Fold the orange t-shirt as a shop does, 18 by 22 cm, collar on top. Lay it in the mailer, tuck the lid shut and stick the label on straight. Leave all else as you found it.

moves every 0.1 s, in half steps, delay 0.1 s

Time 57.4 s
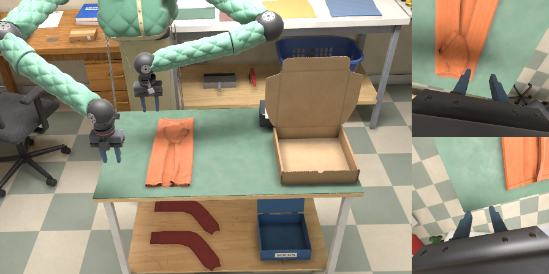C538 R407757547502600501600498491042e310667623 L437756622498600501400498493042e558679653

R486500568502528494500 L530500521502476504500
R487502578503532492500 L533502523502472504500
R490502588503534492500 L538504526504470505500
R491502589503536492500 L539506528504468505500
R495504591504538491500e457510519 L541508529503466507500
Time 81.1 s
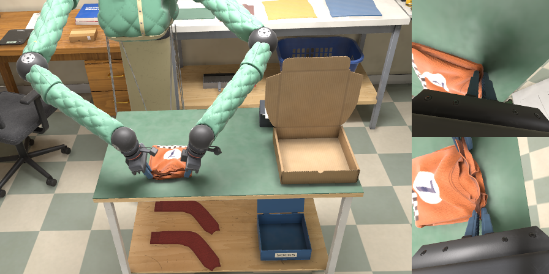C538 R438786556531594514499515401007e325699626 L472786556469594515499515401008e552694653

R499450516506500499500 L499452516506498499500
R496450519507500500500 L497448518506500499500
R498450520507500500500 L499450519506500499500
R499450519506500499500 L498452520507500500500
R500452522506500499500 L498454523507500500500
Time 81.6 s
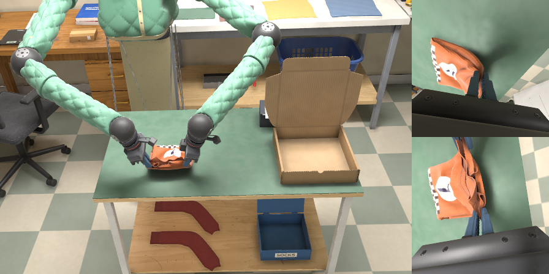C538 R438774560531593519499520402007e321693625 L472774560470594518500519402008e556689654

R498460520507500500500 L498458520506500499500
R499466519 L499464519504500501500
R500474514503500500500 L499474516504500501500
R498480510503500500500 L499480512
R497488508
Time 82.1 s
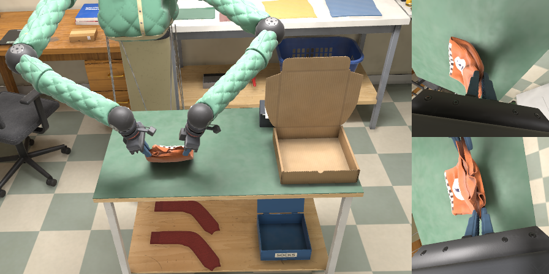C538 R438766564531592522499524403007e319690625 L472766564470593522499523403008e558686656

L498494503
hold
hold
hold
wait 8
R498490506 L498490506501500498500
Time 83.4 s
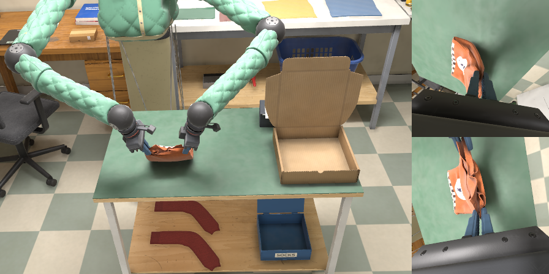C538 R438765565531592523499525403007e318690625 L472765565470593523499523403008e559686656

R499484512502500501500 L498482510503500500500
R499476516503500500500 L499474516503500500500
R498470520503500500500 L499468519504500501500e494488491
R498462523504500501500 L500460522506500499500e496486492
R498454523506500499500 L498452523506500499500
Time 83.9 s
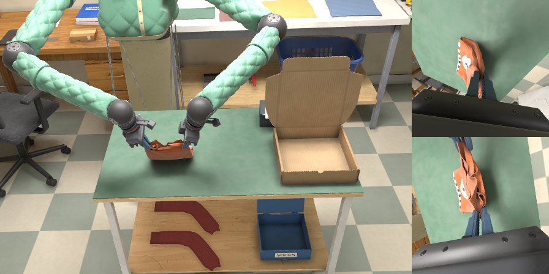C538 R438759569531592525499527404007e316687625 L472759568470592525500526403008e561682657

R499444526506498499500 L499446526507500500500
R498438523507500500500 L498438523507500500500
R500434522507500500500 L499434519507500500500
R499434516 L499432516507500500500
R499430512506498499500 L498432513506500499500
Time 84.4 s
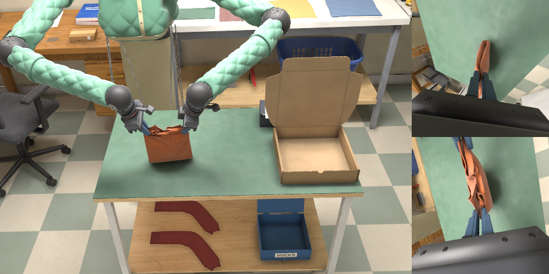C538 R438744574531590529499531405007e313681624 L472744573470590530500532405008e564677658

R499430509 L496428509506500499500
R497432508504500501500 L497430508
R497430505504500501500 L498430503504500501500e489476485
R497428500506500499500 L499428502504500501500
R498430499 L498430499504500501500
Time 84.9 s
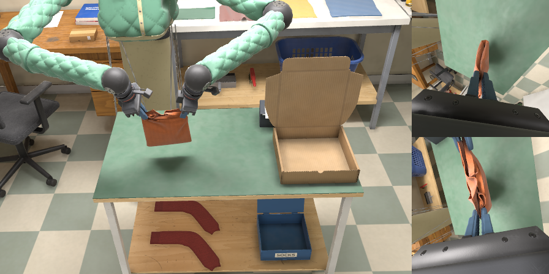C538 R438727575531589533500535406007e312673623 L472726574469589533500535406008e565670658

R498436496503500500500 L498436496
R498444496504500501500 L498446496503500500500
R498456496 L496454495503500500500
R498462496e522486493 L496462495503500500500
R498472496e522488493 L497470498503500500500
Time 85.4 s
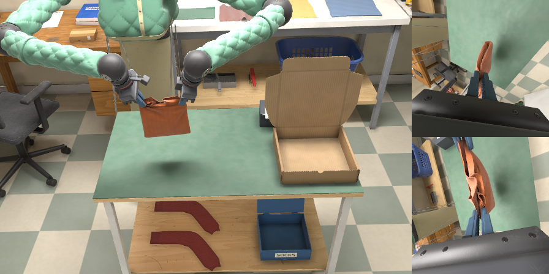C538 R438714573531588535499537407007e313667622 L472714572469588535500537407008e564665656

R498478499 L498476499
R499488502
hold
hold
hold
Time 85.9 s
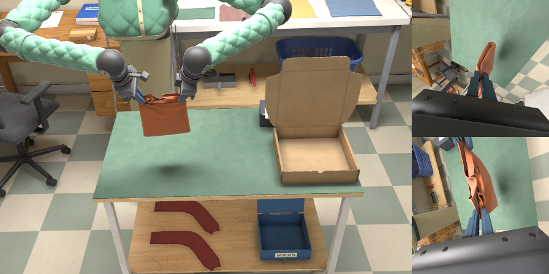C538 R438711572531588535499537407007e314665622 L472711572469588536499538407008e563664656

L496496502
hold
hold
hold
hold
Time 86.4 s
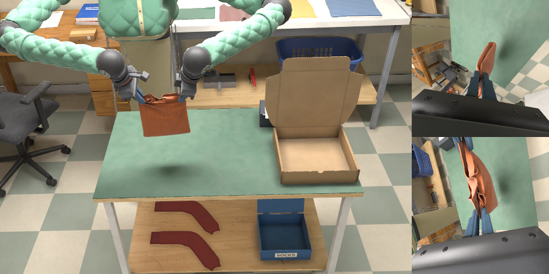C538 R438711572531588535499537407007e314665622 L472711572469588536500538407008e563664656

hold
hold
hold
hold
hold
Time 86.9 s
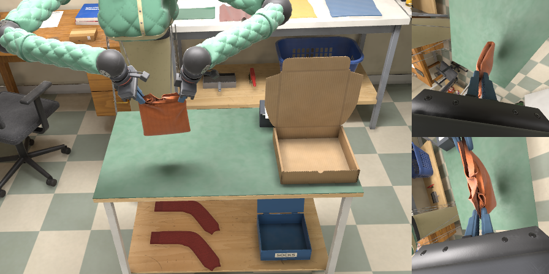C538 R438711572531588535499537407007e314665622 L472711572469588536500538407008e563664656

hold
hold
hold
hold
hold
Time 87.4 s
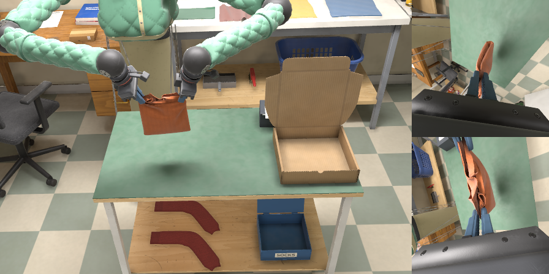C538 R438711572531588535499537407007e314665622 L472711572469588536500538407008e563664656

hold
hold
hold
hold
hold
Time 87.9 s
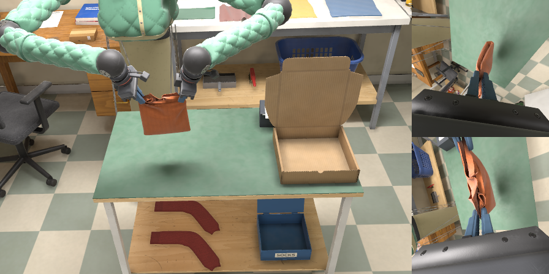C538 R438711572531588535499537407007e314665622 L472711572469588536500538407008e563664656

hold
hold
hold
hold
B500502500
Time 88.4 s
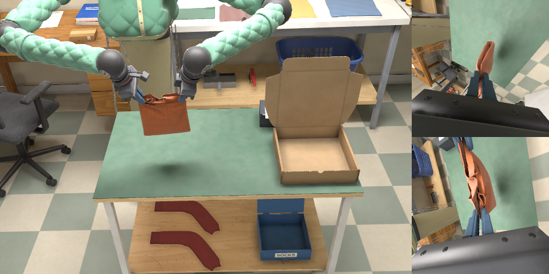C538 R438711572531588535499537407007e314665622 L472711572469588536500538407008e563664656

B500505500
B500510499
B500516499
B501520500
B501525500
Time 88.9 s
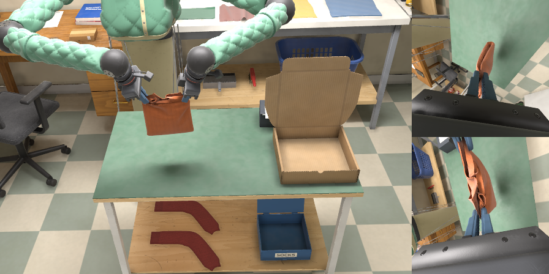C538 R444711572531588535499537407007e320665622 L478711572470588536499538407008e570664656

B500529500
B500533500
B500537500
B501541499
B501544499
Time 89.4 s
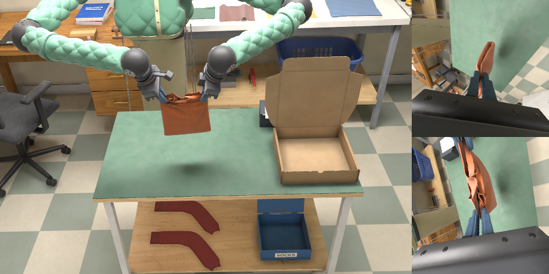C538 R462711572531588535499537407007e338665622 L495711571470588536499538407008e587664655

B501546500
B500550500
B500552500
B501553499
B501555500
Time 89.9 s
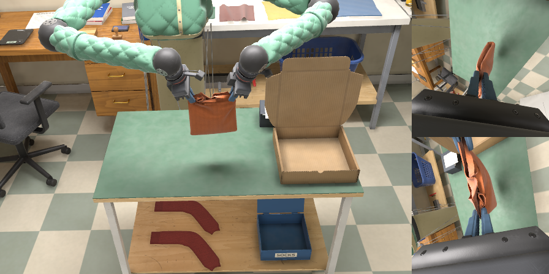C538 R488711571531588535499537407007e364665621 L522711571469588536499538407008e613664654

B501557500
B501557499
B501558499
B500556500
B500557500
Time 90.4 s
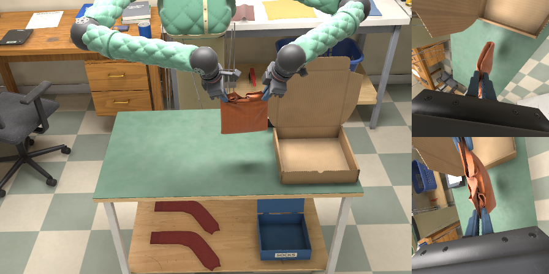C538 R517711570531588535499537407007e394665621 L551711570470588536499538407008e643664653

B501555499
B501553499
B501551500
B501550500
B500548499
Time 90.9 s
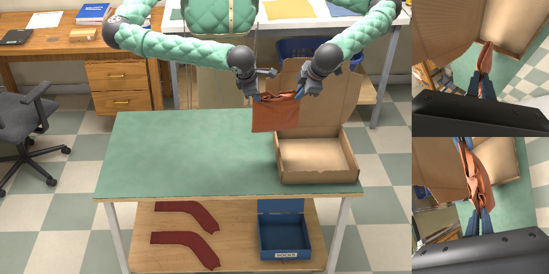C538 R545711570531588535499537407007e421665620 L578711569470588536499538407008e670664652

B500545499
B501543500
B501539500
B500534500
B500530500
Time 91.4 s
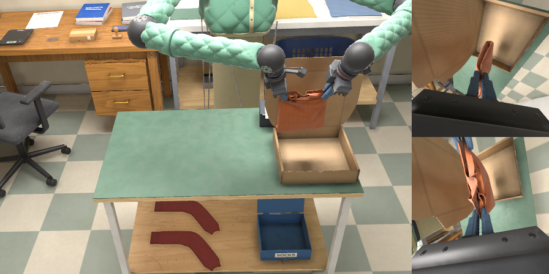C538 R566711569531588535498537407007e442665620 L600711568470588536499538407008e691664651

B500527500
B500521499
B500517500
B500513500
B500508500
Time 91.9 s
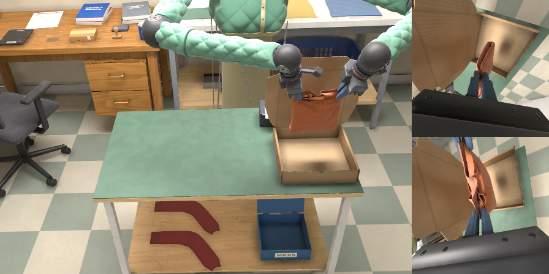C538 R577711569531588535498537407007e452665620 L610711568470588536499538407008e702664651

hold
hold
hold
hold
hold
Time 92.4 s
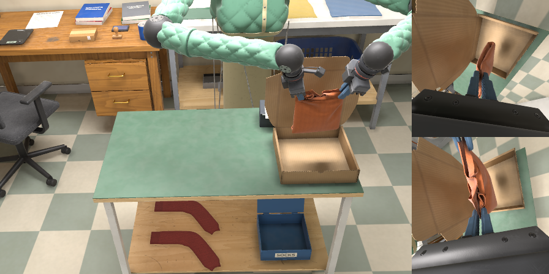C538 R577711569531588535499537407007e453665620 L611711568470588536499538407008e703664651

hold
hold
R495496504 L495496504
R490496503 L492496504 B500502500
R490496503 L490496503 B500503500
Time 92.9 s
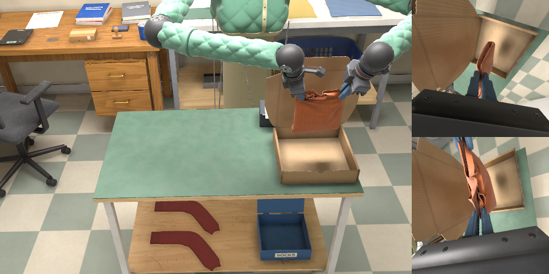C538 R577711569531588535499537407007e453665620 L611711568470588536499538407008e703664651

R490498503 L490496503 B500504500
R488498504 L488496504 B500505500
R485496504 L485496504 B500507500
R481496503 L482496505 B501508500
R479496502 L481496503 B501509500
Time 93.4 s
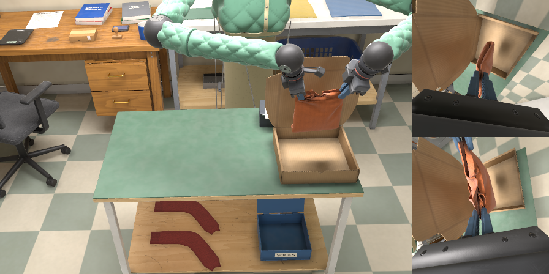C538 R577711569531588535498537407007e454665621 L611711569470588536499538407008e705664650

R476498503 L476496503 B500510500
R477498506 L475498504 B500511500
R474496506 L472496505 B501513500
R472496505 L472496505 B501513500
R471496504 L471496504 B500514500
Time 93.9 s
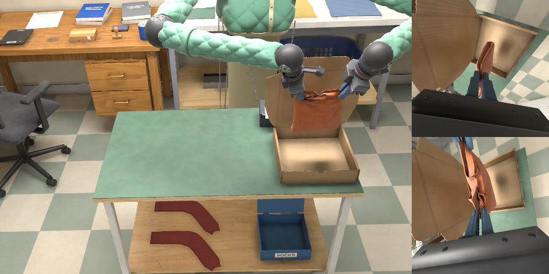C538 R577711569531588535498537407007e455666622 L611711568470588536499538407008e708665647

R468496504 L468496504 B500515500
R465496505 L465496505 B501516500
R465496505 L465496505 B501516500
R466498503 L466496503 B501516500
R465498505 L465496505 B501517500
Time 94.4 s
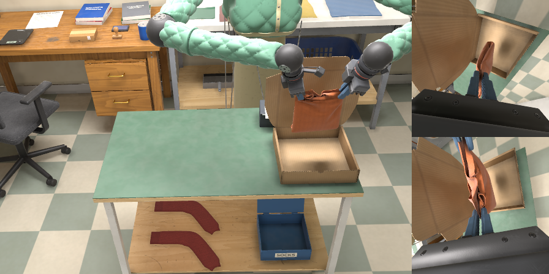C538 R577711569531588535499537407007e456666624 L611711568470588536499538407008e712666643

R463496504 L464496506 B500517500
R465496505 L464496506e465500473 B500517499
R464496506 L465496505 B501517500
R462496505 L461496504 B501518500
R463498504 L463498504 B501518500
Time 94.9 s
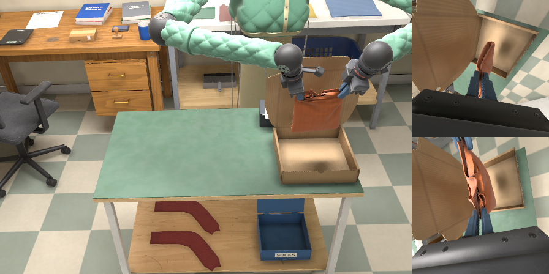C538 R577711569531588535498537407007e458666627 L610711568470588536499538407008e717665639

R463498504 L465498505 B501518500
R465496505 L466496503 B500517500
R467496506 L465496505 B500516500
R464496506 L465494508 B501516500
R467496506e492500504 L467496506 B501515500
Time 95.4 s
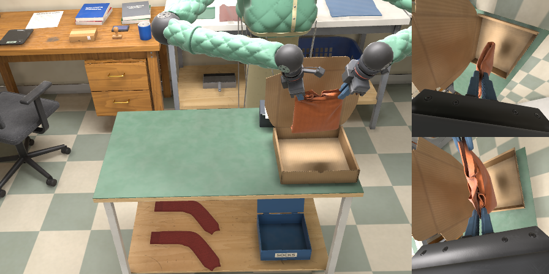C538 R577711569531588535498537407007e460666630 L610711568470588536499538407008e721665635

R469498503 L469498503 B500515499
R472496502 L471498504 B500514500
R475496504 L475496504 B501513500
R475496504 L475496504 B501512500
R478498504 L478498504 B500511500
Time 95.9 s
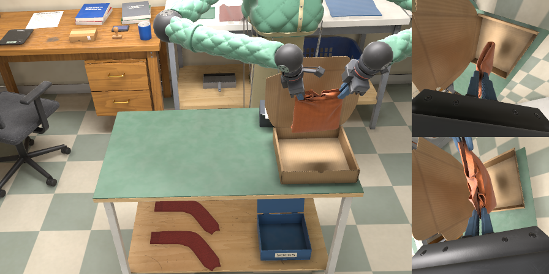C538 R577711569531588535498537407007e462666632 L610711568470588536498538407008e723666631

R479498505 L478496504 B500510500
R482496505 L482496505 B501508500
R483496503 L485496504 B501507500
R486498502 L488498504 B500506500
R490498503 L490496503 B500505500
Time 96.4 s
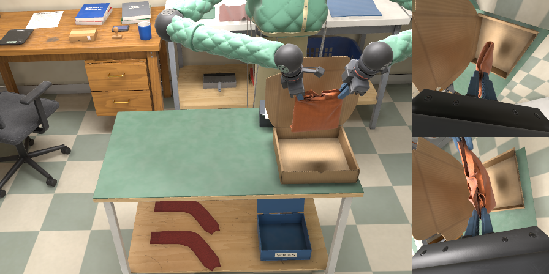C538 R576711569531588535498537407007e463666634 L610711568470588536498538407008e725666630

R492496504 L492496504 B500504500
hold
hold
hold
hold
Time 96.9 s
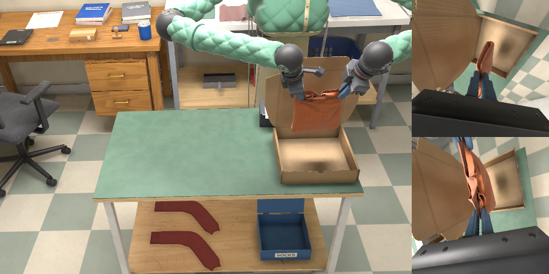C538 R577711569531588535498537407007e464666634 L610711568470588536498538407008e725666629

hold
hold
hold
hold
hold
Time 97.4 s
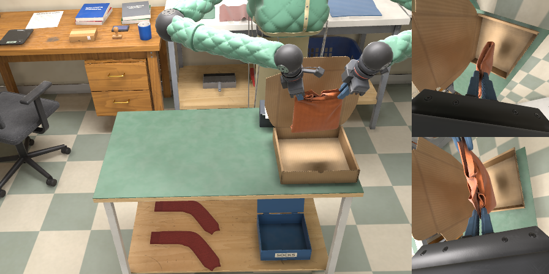C538 R577711569531588535498537407007e464666634 L610711568470588536498538407008e725666629

hold
R499498504 L500498503
R501500508 L501500508
R504504512503500500500 L504504512503500500500
R506510516506500499500 L507510517504500501500
R507514522507500500500 L508514523507500500500
